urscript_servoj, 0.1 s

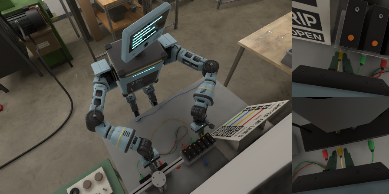R joints 116 32 -111 77 -96 58 -136, 650 -217 57, 33 3 -94, 10 -100 0, 22. L joints 111 28 -102 84 72 -69 66, 619 159 58, 33 3 -94, 9 -100 0, 14. Torso joints 451. Base. Camera 881 -268 1119, -55 19 -81, 45 89 -10
servoj([2.0213, 0.5554, -1.9389, 1.3476, -1.6706, 1.0156, -2.3805]) # right
rq_move(204) # right
servoj([1.9299, 0.4961, -1.7755, 1.4684, 1.2640, -1.2067, 1.1482]) # left
rq_move(224) # left
set_torso([0.451])
set_base([0.000, 0.000, 0.0000])

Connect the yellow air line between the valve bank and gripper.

rq_move(195) # right
servoj([1.9307, 0.4941, -1.7773, 1.4677, 1.2650, -1.2132, 1.1528]) # left
rq_move(196) # left
